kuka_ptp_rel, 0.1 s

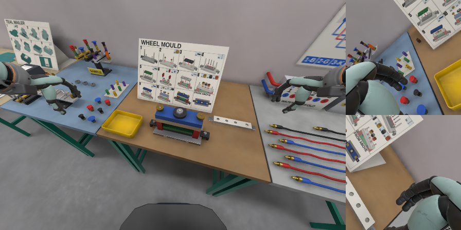R joints 139 112 -112 132 106 -78 71, 436 -331 1052, 0 0 -100, 100 0 0, 35, tips 12 15 105, 20 63 106, 5 63 105. L joints 82 112 -53 131 109 -76 71, 438 329 1052, 0 0 -100, -100 0 0, 61, tips 12 -3 105, 20 -76 106, 5 -76 106. Torso joints 189. Base. Head 1 39. Camera 178 1 1303, 64 1 -77, 1 -100 0

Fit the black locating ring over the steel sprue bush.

END
